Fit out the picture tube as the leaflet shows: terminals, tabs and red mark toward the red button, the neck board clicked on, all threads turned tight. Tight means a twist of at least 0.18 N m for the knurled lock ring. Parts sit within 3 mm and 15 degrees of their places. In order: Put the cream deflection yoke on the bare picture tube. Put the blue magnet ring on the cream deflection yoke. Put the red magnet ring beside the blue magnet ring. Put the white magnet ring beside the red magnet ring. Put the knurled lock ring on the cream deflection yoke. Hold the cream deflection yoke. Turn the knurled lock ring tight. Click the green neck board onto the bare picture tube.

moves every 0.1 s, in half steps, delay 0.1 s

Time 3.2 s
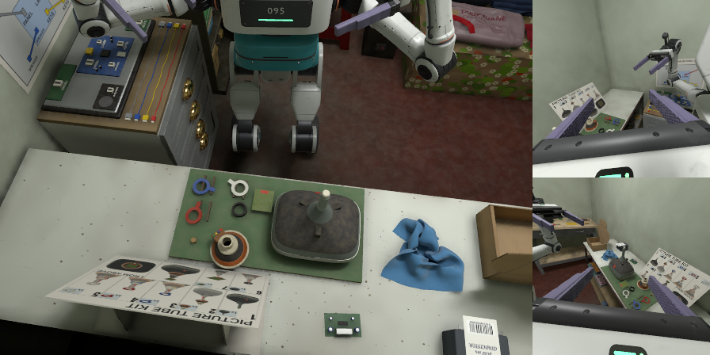C564 R445653417567539437431502428128e373696471 L528647418408517464464498593128e615706434

hold
B504500500
B516500500
B531500500
B545500500
B554500500
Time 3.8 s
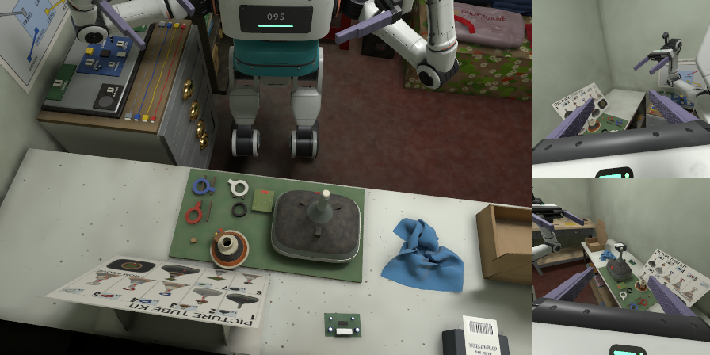C564 R445653409566539436430501428128e373696464 L527647410408517464463498593128e615706428

B558500500
B556500500
B551500500
B541500500
B528500500
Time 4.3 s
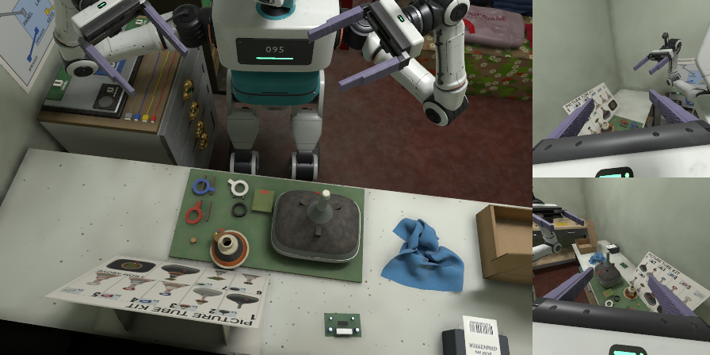C564 R444653378567539437431502428128e372696434 L526647380408517464464498593128e614706398

B513500500
hold
hold
hold
hold
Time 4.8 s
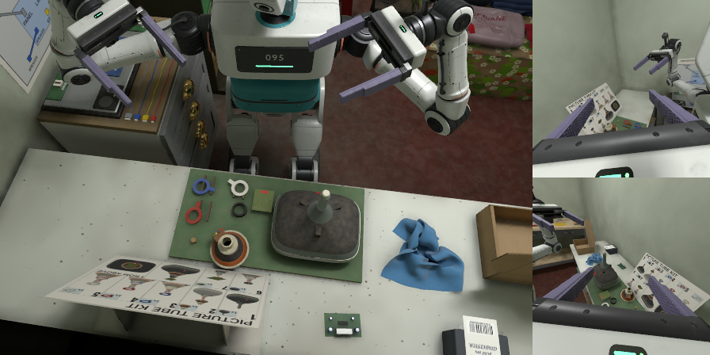C564 R444653374567539437431502428128e371696427 L526647375408517464464498593128e613706391

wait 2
R500498500 L500498500
R500486500e500486500 L500486500e500486500
R500468500e500470500 L500470500e500470500
R500454500e501456497 L500456500e500454500
R500450500e504452492 L500448500e499448498
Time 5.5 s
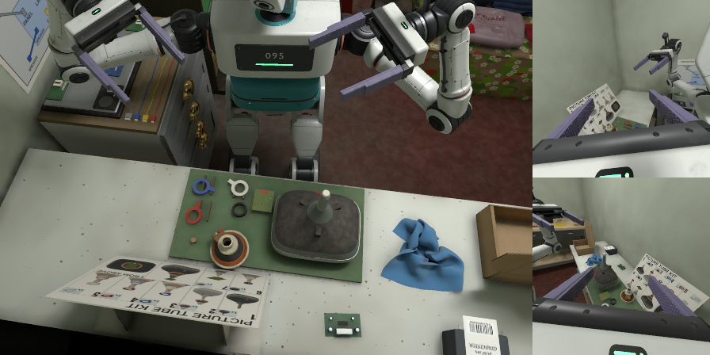C564 R444649374567539437431502428128e372692426 L526644375408517464464498593128e613703390

R500452500e503454495 L500452500e499452498
R500462500e500462500 L500462500e500462500
R500466500e499466503 L500468500e500468500
R500476500e497474505 L500474500e501476502
Re494488508
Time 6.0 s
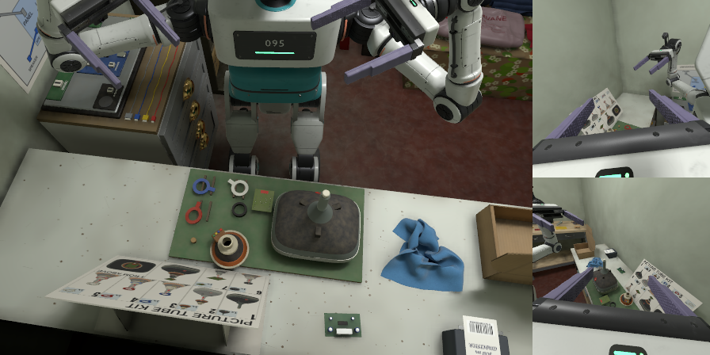C564 R444637374567539437431502428128e372680426 L526632375408517464464498593128e613691390

R500498500
hold
hold
hold
E504502
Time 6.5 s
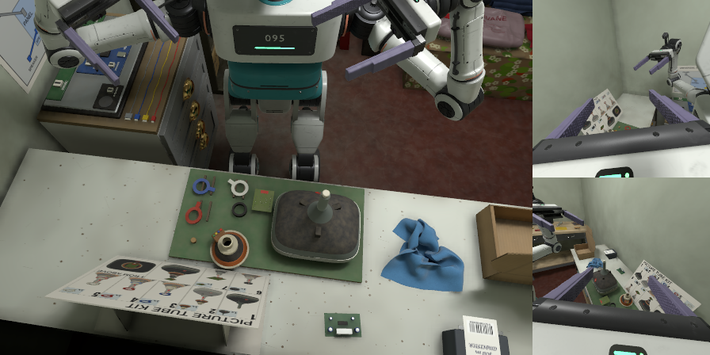C564 R444636374567539437431502428128e371679427 L526630375408517464464498593128e613689391

E522513
E547528
E564539
E560536
hold
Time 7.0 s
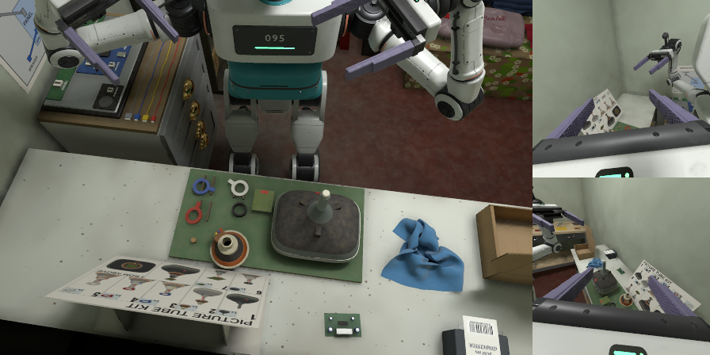C564 R444636374567539437431502428128e371679427 L526630375408517464464498593128e613689390

hold
hold
hold
hold
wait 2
R506516492502498502460 L510508490502498496500
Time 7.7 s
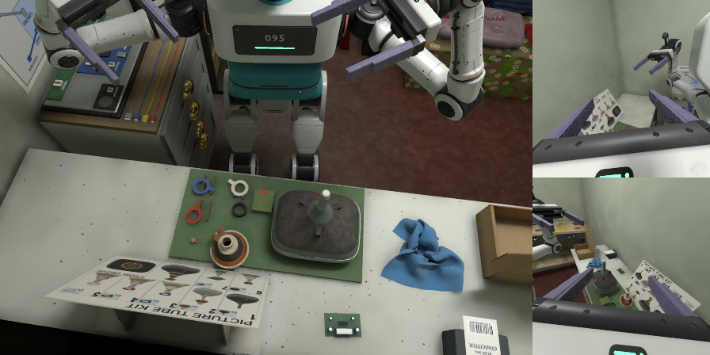C564 R444636374567539437431502428128e371679427 L526630375408517464464498593128e613689390

R509534480502496504460 L519516475504494490500
R517560461504494506460 L535528457507488482500
R522582449508492508500 L546538442509484476500
R528594443510490510500 L554544434513482474500
R528598439508488512460 L556546430515482473500
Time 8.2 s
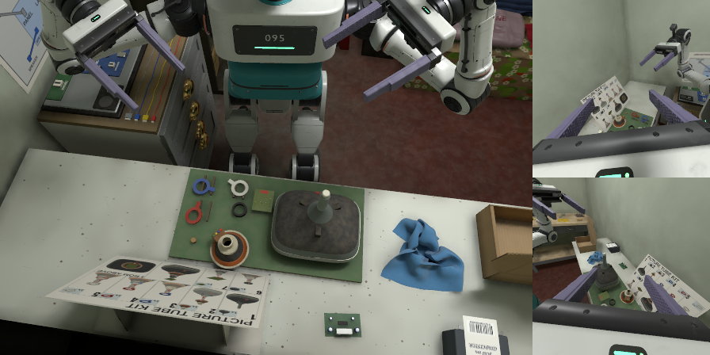C564 R448651365568546442435502424098e372684426 L534637364415532458455499589128e617687393

R528600439508488512472 L556546432515480473500
R528600439508490512500 L556544434515480473500
R526598441506490514500 L558544434517482473500e512468510
R526598441506490514500e510514486 L558544434517482473500e517460517
R526598439508490512500e531534463 L558542436517480475500e512460514
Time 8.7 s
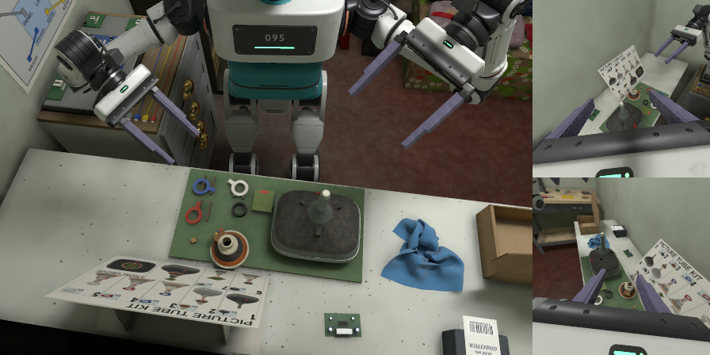C564 R456678348568557454444501417061e377694419 L549649346434558452440499580128e620680395

R524598439508490512500 L554538442517480477500e504464508
R528600439506490512500 L540530455513486484500e502470506
R526598439504490514500 L527520471508492490500
R526598441504490514500 L514508488
R526598441506492514500 L504502496500498498500
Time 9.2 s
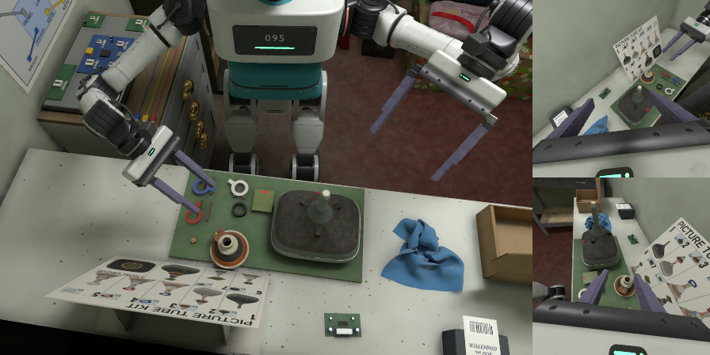C564 R463705331565568466453501412060e386703408 L560658334450573453431500572128e621671397

R526596445506492512500
R524590453504492512500
R519570469502494508500
R514546486500498504500
R506522496
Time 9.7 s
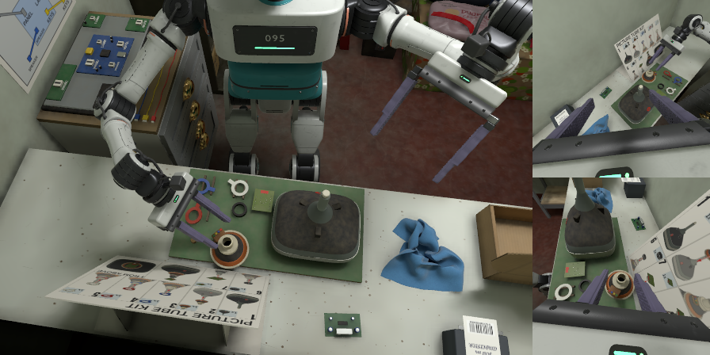C564 R469729320561575474460501408060e398708399 L561658333451573453431500572128e621671397

hold
hold
hold
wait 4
R504510498
R508524494
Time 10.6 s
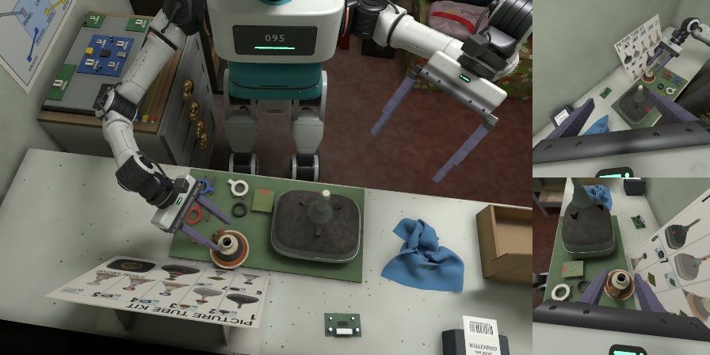C564 R470730319560575474459500409060e398709399 L561658333451573453431500572128e621671397

R514536492
R516540491
R512534494
R508524496
R504514498
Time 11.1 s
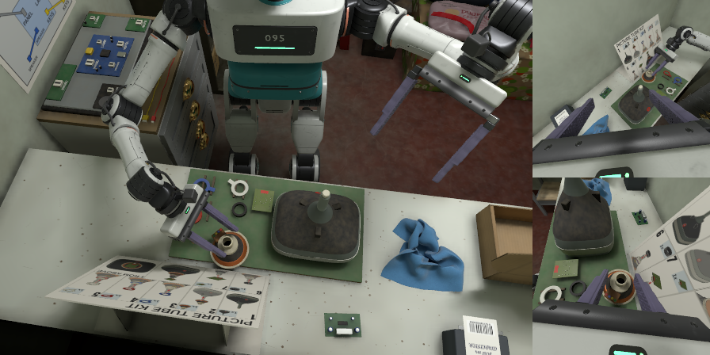C564 R473739317560575474459501409060e401712399 L561658333451573453431500572128e621671397

R502508498
hold
hold
R502500500500498502460
R502500500500498502460
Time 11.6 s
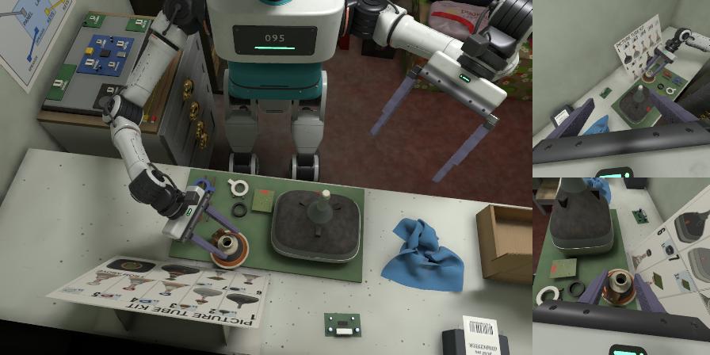C564 R473741317560575474459501409060e401713399 L561658333451573453431500572128e621671397

R500500500500500500460
hold
hold
R500500500500500500460
hold
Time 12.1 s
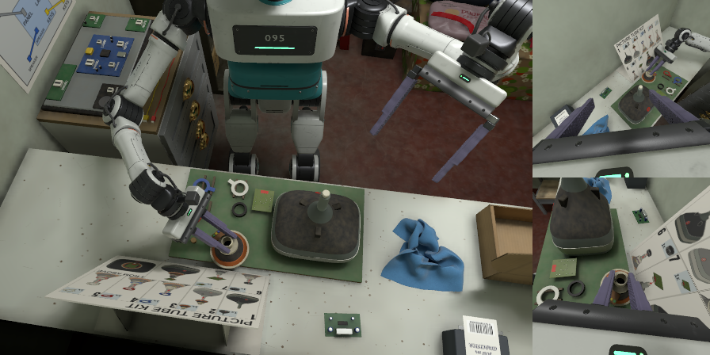C564 R473741317560576474460500408030e401712399 L561658333451573453431500572128e621671397

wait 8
R502502502
hold
hold
R500486502500502500500
R502466502500504500500
R506432498498508500500 L500500500
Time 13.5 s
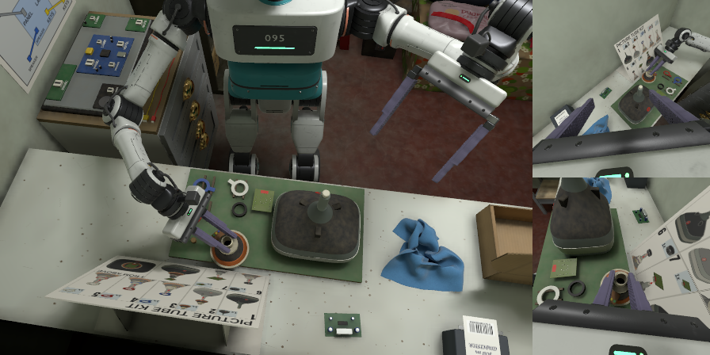C564 R473741318560576474459501409030e401712399 L561658333451573453431500572128e621671397

R514408500500514500500
R530396503500522498500
R544398508498526498500
R550402508498530500500e529464467
R550402508500532500500
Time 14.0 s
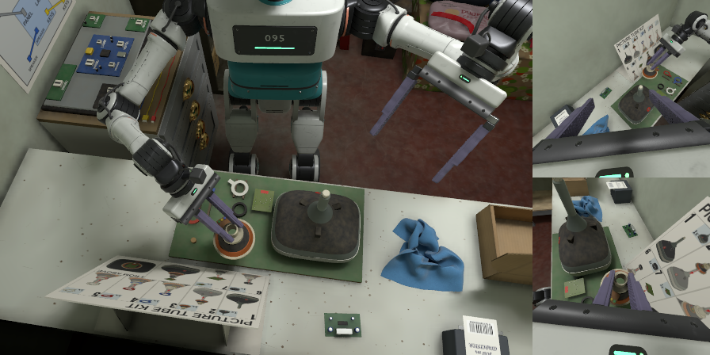C564 R480717318555576464445500416030e402703394 L560658333451573453431500572128e621671397

R552402508500532498500
R552402510500532498500
R554404510500532498500
R556406512500532500500
R563412514500532500500
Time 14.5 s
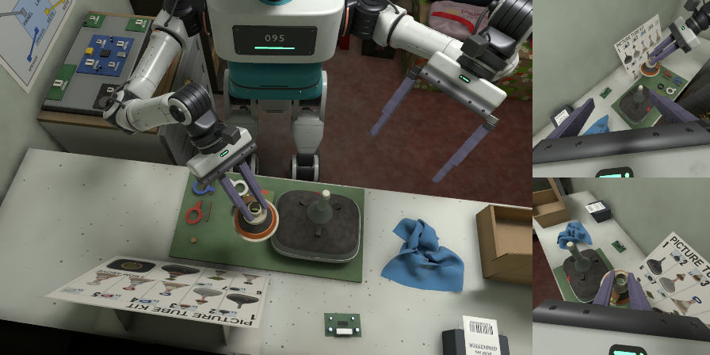C564 R494691320541576449423500437030e415688383 L560658333451573453431500572128e621671397

R571420516498532498500
R583440517498530498500
R591460521500528500500e594432497
R595484523500524500500e586444505
R591502523498518498500
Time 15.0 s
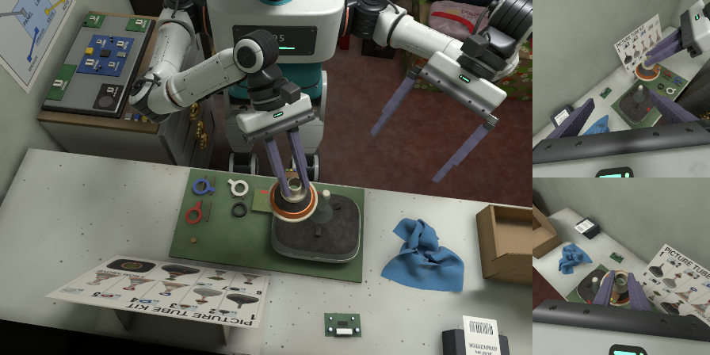C564 R514673325525576440408500462030e439667378 L560658333451573453431500572128e621671397

R569508518498512498500
R542504511
R518502505500502500500
hold
hold
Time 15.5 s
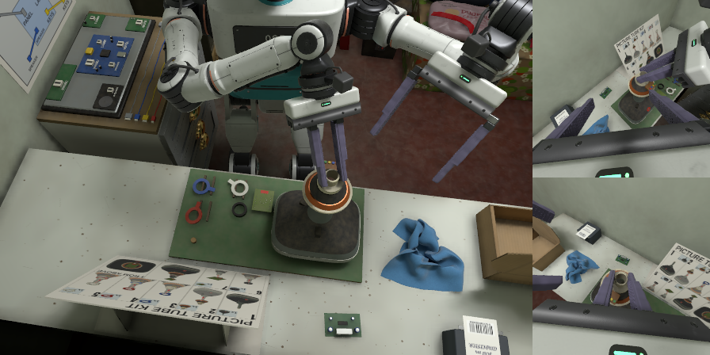C564 R530674329518576437404500472030e454662380 L561658333451573453431500572128e621671397

R500514500
R500532502500500498500
R498548502
R498558502
R500560502
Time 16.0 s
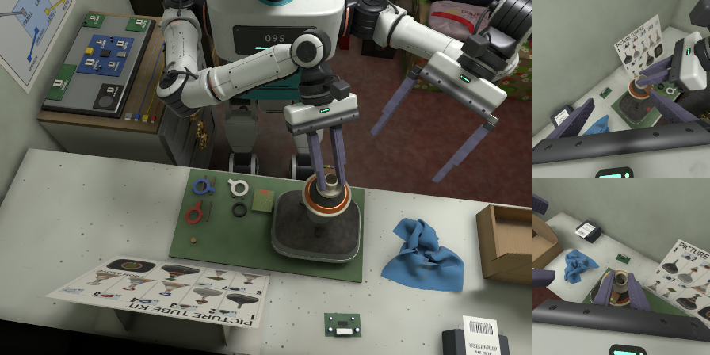C564 R530681329519575437404501472030e452666378 L561658333451573453431500572128e621671397

R500558500
R498556500
R500556502
R500556502
R500552502
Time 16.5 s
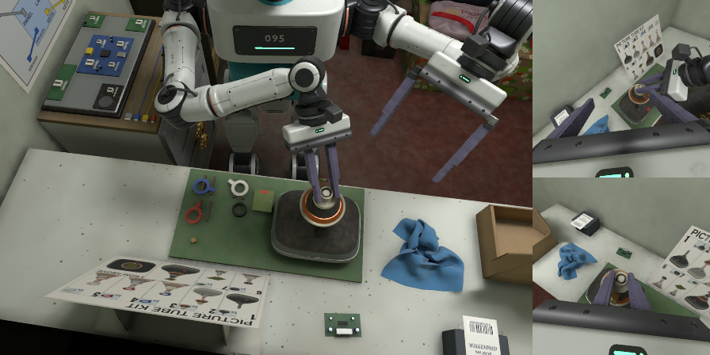C564 R530697329519575437404501472030e449676377 L560658333451573453431500572128e621671397

R500542502
R500528502
R500516502
R500508500500500500530
hold
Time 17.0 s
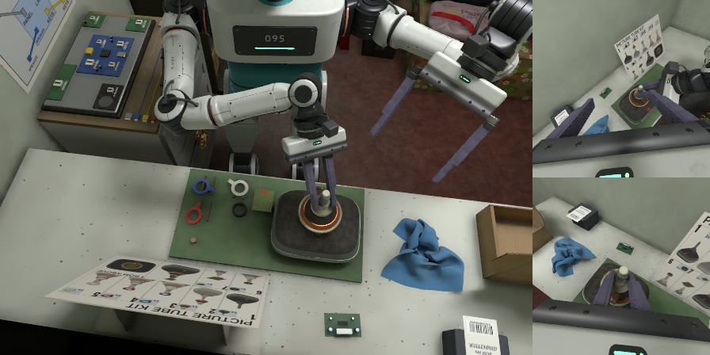C564 R530707329519575437404501472030e447682377 L561658333451573453431500572128e621671397

hold
hold
hold
hold
R500500500
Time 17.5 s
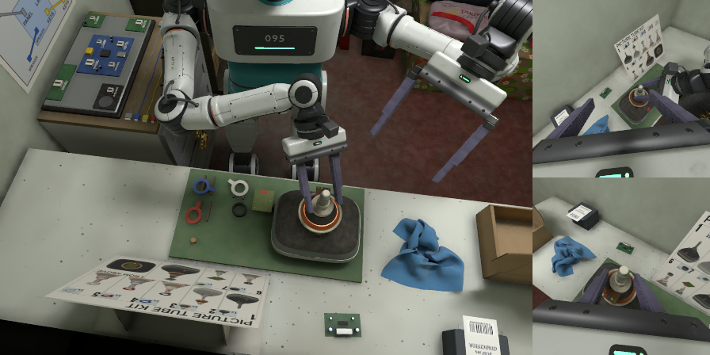C564 R530708329519575437404500472060e447682377 L561658333451573453431500572128e621671397

hold
hold
R496494512500502500500
R489488528500504500500e500498500
R478478553500510500500e494480498
R462476569502516500500e486450500
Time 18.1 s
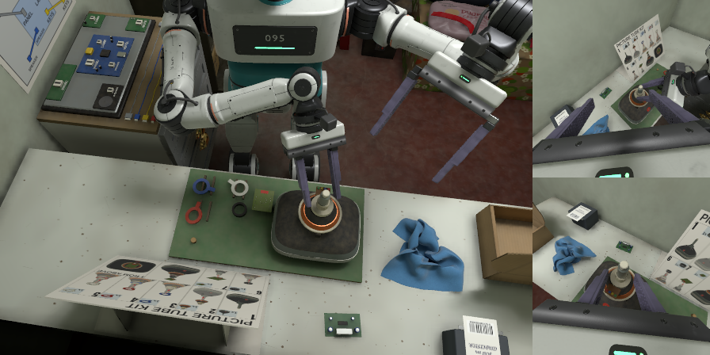C564 R529706333517575437403501474060e447682377 L561658333451573453431500572128e621671397

R436494568502526502500e466440501
R414518557502536502500e460436505
R401536543504542502500e454444508
R397546534504544502500e454446512
R397548530504544500500e457446516
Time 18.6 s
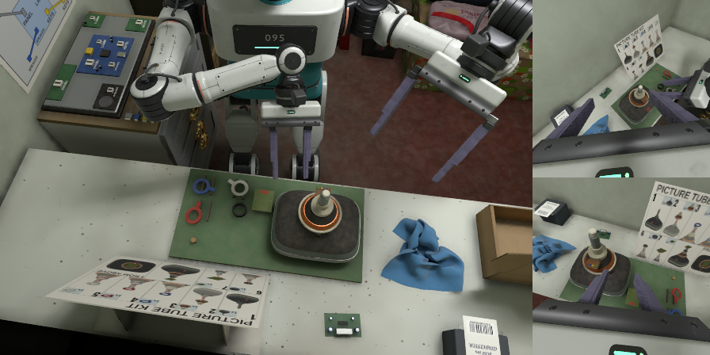C564 R509709349498576435400501503060e438668378 L560658333451573453431500572128e621671397

R397548530504544500500e461448517
R397548532504544502500e467448519
R397548532504544502500e469448521
R399548533504544500500e475446525
R399546533504544500500e473466519
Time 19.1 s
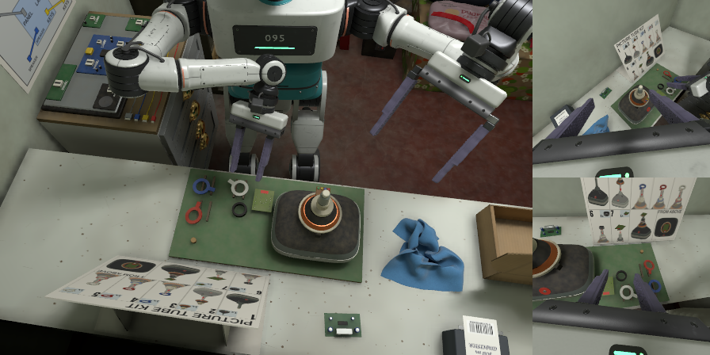C564 R481722357473577442410501543060e427654383 L561658333451573453431500572128e621671397

R401548533504542500500e464500509
R403552531504542500500e458524503
R411556527504540500500e460534501
R425556521502536500500e464534501
R452546510502526500500
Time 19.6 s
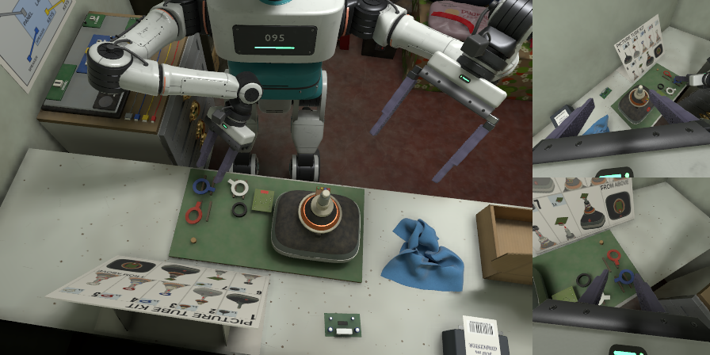C564 R455736365455579458432500574060e417654386 L560658333451573453431500572128e621671397

R478534501500514500500
R494518496
hold
hold
hold
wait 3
